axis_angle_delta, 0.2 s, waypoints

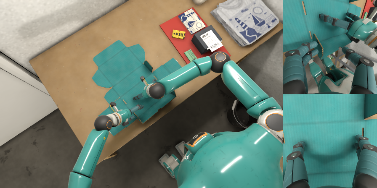R 518 -6 18, 35 -1 -94, 2 -100 2, 126, tips 0 -76 145, 12 74 147, -12 76 146. L 440 116 108, -5 -64 -77, -6 -77 64, 63, tips 0 41 145, 12 -40 146, -12 -39 147. Base. Camera 289 199 1112, 20 -15 -97, -61 -79 0

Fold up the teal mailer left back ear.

right position: -0.1 0.0 -1.3; rotation: 0.35 0.93 0.15 0.5; gripper: 11.8; thumb: 0.0 0.3 0.1; index: 0.0 0.0 0.0; middle: 0.0 -1.5 0.5
left position: 0.2 1.4 0.6; rotation: 0.00 0.00 1.00 3.5; gripper: 6.4; thumb: 0.0 0.0 0.0; index: 0.0 0.1 0.1; middle: 0.0 -0.1 0.0
base: 0.0 0.0 0.0
